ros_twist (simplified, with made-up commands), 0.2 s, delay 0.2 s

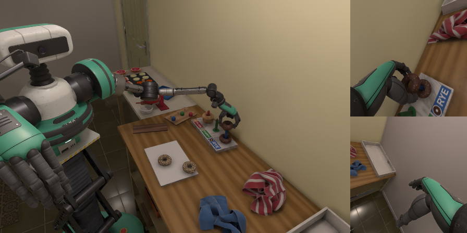R 447 -262 537, 0 0 -100, 100 0 0, 96, tips 15 -12 123, 21 106 124, 4 106 125, -13 107 122, -28 104 102. L 514 623 140, 0 2 -100, -93 -37 -1, 57, tips 15 -10 125, 24 -81 125, 6 -82 126, -10 -42 59, -22 -40 53. Base. Camera 785 -367 841, -44 71 -55, 85 53 0

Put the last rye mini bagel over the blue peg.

right_twist: {linear: {x: 0.000, y: 0.000, z: 0.000}, angular: {x: 0.00, y: 0.00, z: 0.00}}
right_gripper: {position: 0.096}
right_thumb: {thumb_x: 0.000, thumb_y: 0.000, thumb_z: 0.000}
right_index: {index_x: 0.000, index_y: 0.000, index_z: 0.000}
right_middle: {middle_x: 0.000, middle_y: 0.000, middle_z: 0.000}
right_ring: {ring_x: 0.000, ring_y: 0.000, ring_z: 0.000}
right_little: {little_x: 0.000, little_y: 0.000, little_z: 0.000}
left_twist: {linear: {x: 0.003, y: -0.007, z: -0.128}, angular: {x: 0.00, y: 0.00, z: 0.00}}
left_gripper: {position: 0.041}
left_thumb: {thumb_x: 0.000, thumb_y: 0.000, thumb_z: 0.000}
left_index: {index_x: 0.000, index_y: 0.000, index_z: 0.000}
left_middle: {middle_x: 0.000, middle_y: 0.000, middle_z: 0.000}
left_ring: {ring_x: 0.000, ring_y: 0.000, ring_z: 0.000}
left_little: {little_x: 0.000, little_y: 0.000, little_z: 0.000}
cmd_vel: {linear: {x: 0.000, y: 0.000}, angular: {z: 0.00}}
